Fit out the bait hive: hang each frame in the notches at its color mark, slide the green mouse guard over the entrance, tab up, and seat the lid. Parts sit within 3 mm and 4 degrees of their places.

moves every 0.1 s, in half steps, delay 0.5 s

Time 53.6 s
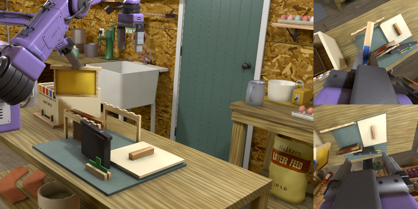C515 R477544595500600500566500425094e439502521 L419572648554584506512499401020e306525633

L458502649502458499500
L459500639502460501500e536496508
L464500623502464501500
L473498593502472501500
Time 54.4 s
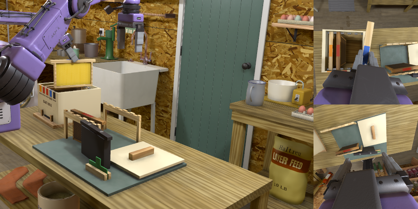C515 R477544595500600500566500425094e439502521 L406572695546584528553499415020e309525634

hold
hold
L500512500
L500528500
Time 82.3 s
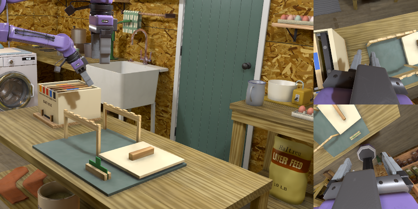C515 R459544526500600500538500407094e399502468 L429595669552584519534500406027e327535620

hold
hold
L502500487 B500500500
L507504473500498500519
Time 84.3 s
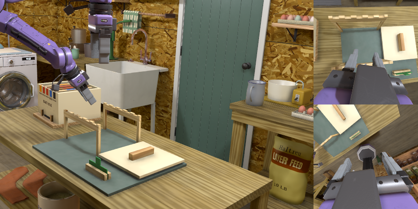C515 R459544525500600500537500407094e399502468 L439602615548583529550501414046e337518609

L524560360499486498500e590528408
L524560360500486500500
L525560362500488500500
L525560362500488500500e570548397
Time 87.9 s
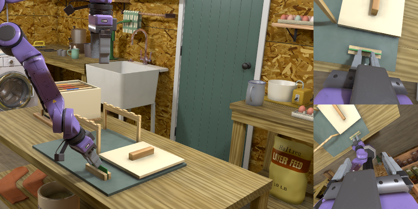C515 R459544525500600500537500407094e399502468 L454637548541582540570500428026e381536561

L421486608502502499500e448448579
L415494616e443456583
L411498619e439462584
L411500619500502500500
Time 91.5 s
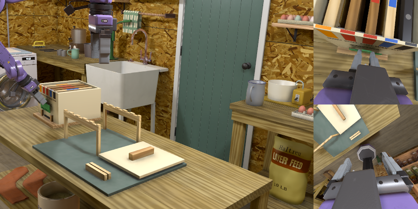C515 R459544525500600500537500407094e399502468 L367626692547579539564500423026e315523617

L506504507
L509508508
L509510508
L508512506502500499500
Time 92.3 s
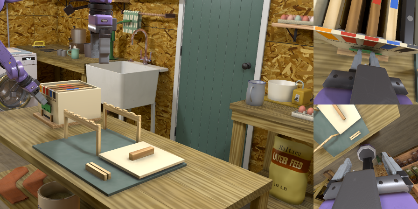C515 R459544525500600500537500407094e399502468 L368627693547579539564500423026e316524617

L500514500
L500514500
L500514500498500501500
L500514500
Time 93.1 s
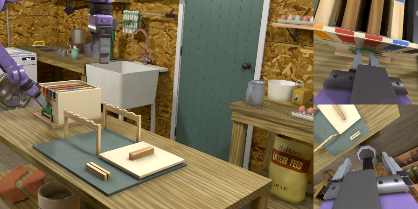C515 R459544525500600500537500407094e399502468 L369631694547579540564500423026e317528619

L500514500
L500514500498500501500e499514504
L500512500
hold
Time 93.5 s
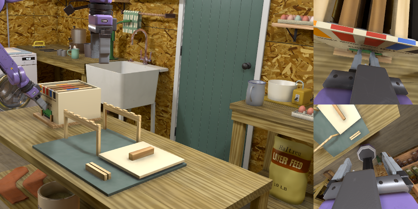C515 R459544525500600500537500407094e399502468 L369634694547579539564500423026e317530620

hold
hold
hold
L500500500500500500516
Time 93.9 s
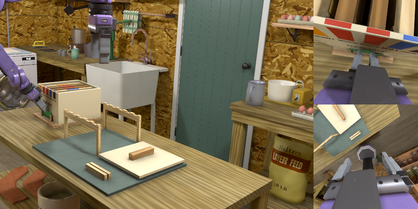C515 R459544525500600500537500407094e399502468 L369636694546580539564500423026e318531620

hold
hold
hold
L497498497
L489494491
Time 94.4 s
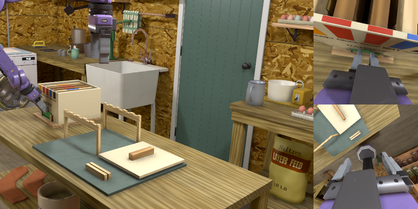C515 R459544525500600500537500407094e399502468 L369636694546580538564500423026e317532620

L483486476
L480478458
L488468435502498499506
L502462412
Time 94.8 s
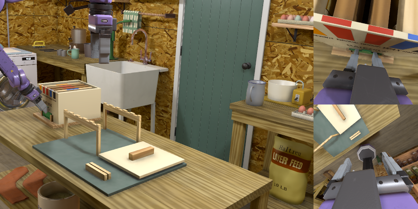C515 R459544525500600500537500407094e399502468 L369637694546580538564500423042e317532620

L522456394502498499500
L539456383502498499500
L554456376501498498500e448470479
L562456376501496498500e472470481
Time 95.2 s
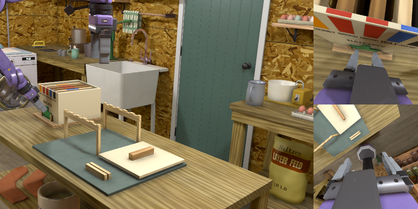C515 R459544525500600500537500407094e399502468 L366635690546580539564500423045e314530620

L564456376e500460479
L567454377501496498500e515460481
L566456375e533454478
L567456377501496498500e540458480
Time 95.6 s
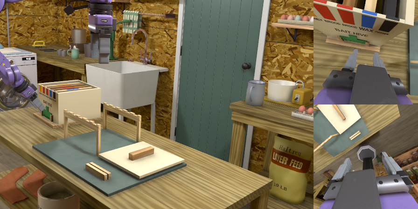C515 R459544525500600500537500407094e399502468 L369628674546579540565501424048e303522617

L570460380e548466484
L578462386503496497500e555478488
L589466396e569486493
L600472405503496497500e587490492
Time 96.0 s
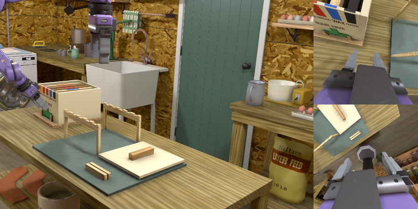C515 R459544525500600500537500407094e399502468 L379621655546578542567500426048e300517614

L610476412503496497500e606490484
L618480416503496495500e617490473
L622480419503496495500e622490461
L622480419501496496500
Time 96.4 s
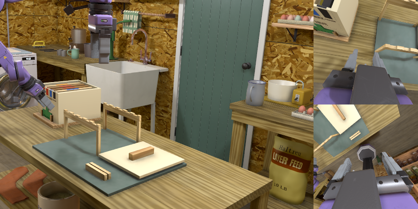C515 R459544525500600500537500407094e399502468 L391615637546577544568501427048e307511611

L622480419501496496500
L622480419501496496500
L622480419503496495500
L622480419503496497500
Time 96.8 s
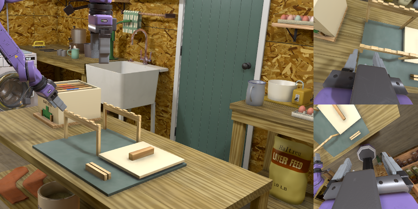C515 R459544525500600500537500407094e399502468 L408611623546575547570501429048e322510609

L622480419503496497500e594520429
L622480419503496497500e588528431
L617482421503496495500e579536436
L606484428
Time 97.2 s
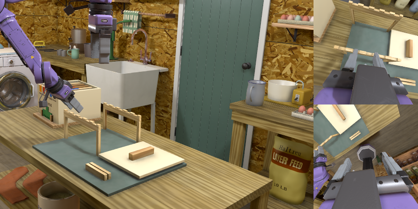C515 R459544525500600500537500407094e399502468 L427608611546574549572501431048e341508600

L589486441501498496500
L567488458
L542492473
L521494486
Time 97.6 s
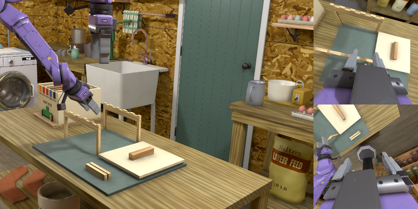C515 R459544525500600500537500407094e399502468 L446605598546572552574501433048e357511588

hold
L502498499
hold
hold
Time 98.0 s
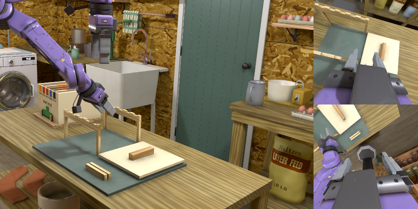C515 R459544525500600500537500407094e399502468 L460603589546571553575500434048e367516579

L500500500 B503500498
B515500493
B531500484
B544499477
R520510503 B549499473
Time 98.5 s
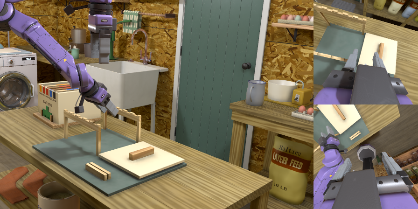C515 R459544525500600500537500407094e399502468 L462602588547571553575500434048e368517578

L513508501 B547499476
B536499483
R487492498 B519500490
hold
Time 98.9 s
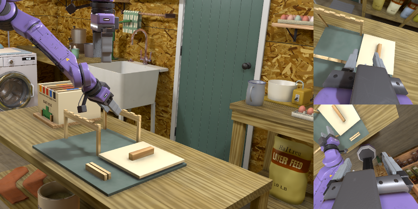C515 R463543524501600500536500407094e404502469 L467601587548570552574499433048e375517579

L477486498501500498500
L479488498
hold
hold
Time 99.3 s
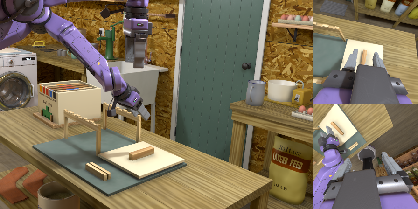C515 R487545521499600500530500404094e419502469 L494604584550571549569500428048e398517581

hold
hold
hold
hold
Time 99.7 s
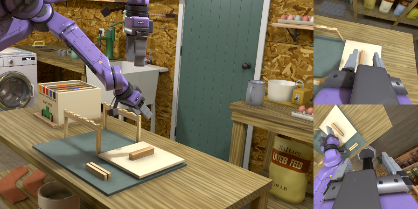C515 R484543521500600500529500404094e420501469 L493601583552570549569500428048e400517581

hold
hold
hold
hold
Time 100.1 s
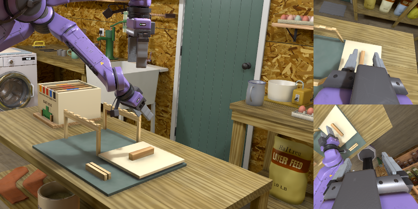C515 R487545521499600500529500404094e421502469 L495603584551571549569500428048e400517581

L500510500
L496520499
L498544499
L500570500
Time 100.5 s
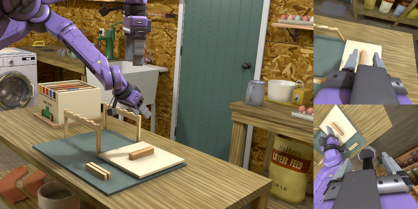C515 R485544521500600500529500404094e420502469 L493602583551571549569500428048e400517581

L502598501e530554489
L502614501e533568491
L501616502
L498604501
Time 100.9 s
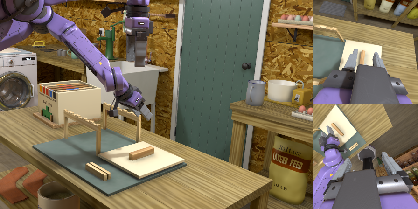C515 R486544521500600500529500404094e421502469 L494603583551571549569500428048e400518581

L498580499
L499556498
L500530500
L500514500
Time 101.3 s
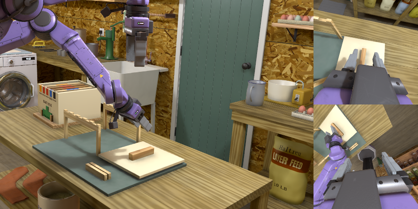C515 R486544521500600500529500404094e420502469 L494616583551571549569500428048e404525579

hold
hold
hold
hold
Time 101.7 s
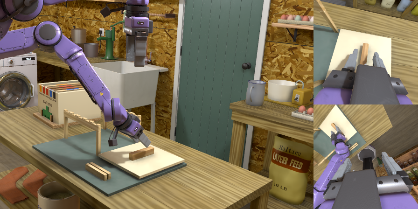C515 R486544521500600500529500404094e420502469 L494631583551571549569500428048e408534577

L501508502
L504516505
L504528505
L505534505
L503532503
L501526502
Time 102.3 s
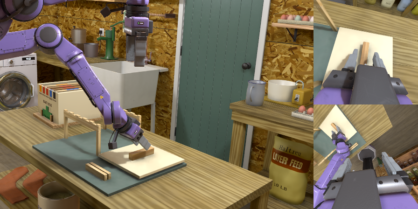C515 R486544521500600500529500404094e420502469 L494633583551571549569500428048e409536577

hold
hold
hold
L500500500500500500460
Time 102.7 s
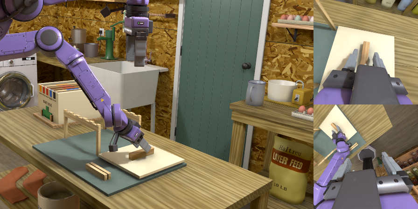C515 R486544521500600500529500404094e420502469 L495636584551571549569500428048e409539576

L500500500500500500460
L500500500500498500466
hold
hold
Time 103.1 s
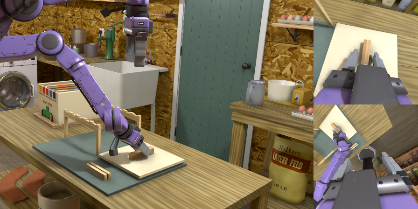C515 R486544521500600500529500404094e420502469 L495639584551571549569500428048e410541576

L500500500500500500500
hold
hold
hold
L500492500
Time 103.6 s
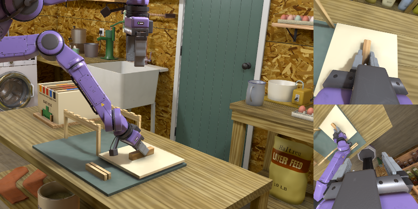C515 R486544521500600500529500404094e420502469 L495639584551571549569500428023e410541575

L500482500e495488510
L500454500e492470515
L502424499
L500392500
L499368498
L499352498e462408519
L498344501e457412523
L495348505e453420526
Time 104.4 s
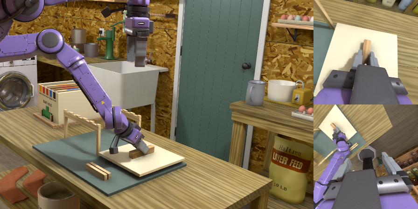C515 R486544521500600500529500404094e420502469 L495636585551571549569500428023e409540576

L491356513
L475378530
L460402551
L439434578500502500500e429448564
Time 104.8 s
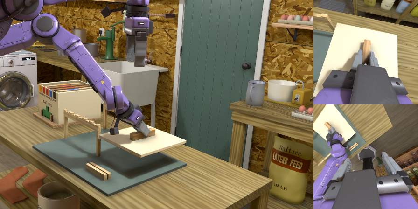C515 R486544521500600500529500404094e420502469 L495617584551571549569500428023e405527579

L425458601e420460577
L415476616e411470588
L410484621e406478585
L406486623500500500500e399486585
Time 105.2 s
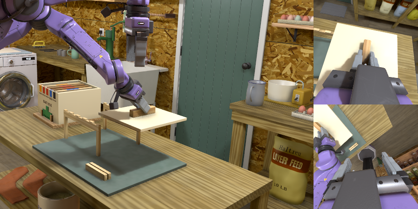C515 R486544521500600500529500404094e421502469 L493596587551571549569500428023e398515583

L406486621
L405490619500502500500
L405494619
L406500621e387526572
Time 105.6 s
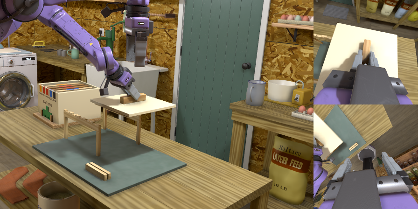C515 R486544521500600500529500404094e421502469 L482589602551571548568500427023e386508594

L406504621
L408508622500500500500
L409508620502502499500
L415508610e396548538
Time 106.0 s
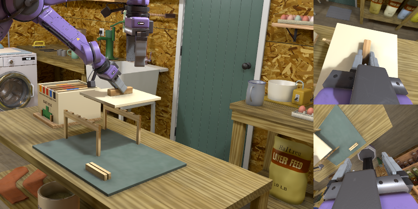C515 R486544521500600500529500404094e421502469 L468587621552571547568500426023e370506607

L422508599e417532522
L425508594500500500500e463468479
L421508602e501422446
L414504612501500502500e524406433
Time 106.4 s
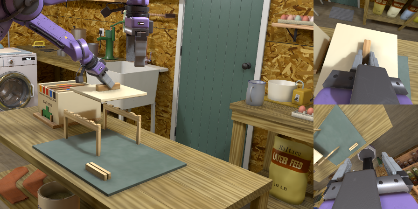C515 R486544521500600500529500404094e421502469 L453588641552571547567500426023e351510618

L407502618501500502500e543420433
L411496617502500501500e524456462
L423496603e500490492
L437496587504500499500e482510509
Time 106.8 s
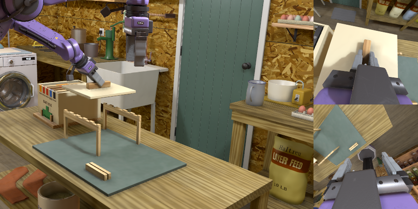C515 R485544521500600500529500404094e421502469 L441590657553571546566499425023e337515622

L446498572e483514513
L450502564e491512511
L451500562e495512510
L451500562e495514512
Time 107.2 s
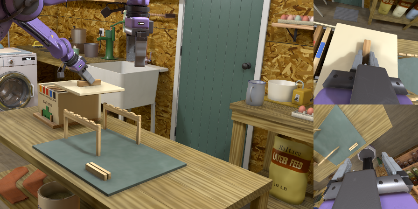C515 R486544521500600500529500404094e421502469 L427592675553572545565500424023e342503613

L450500564502502499500e494518514
L440502575e489526520
L429504593e483540528
L421506602e482548532
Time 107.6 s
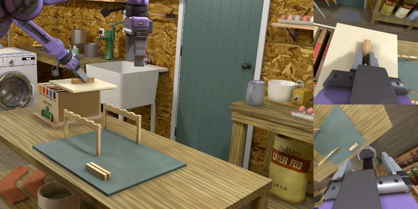C515 R485544521500600500529500404094e420502469 L418592687553571546565500424023e338505615

L422504599e489550534
L436502581502500499500e495540526
L453500559e506530519
L471498535502500499500e508518512
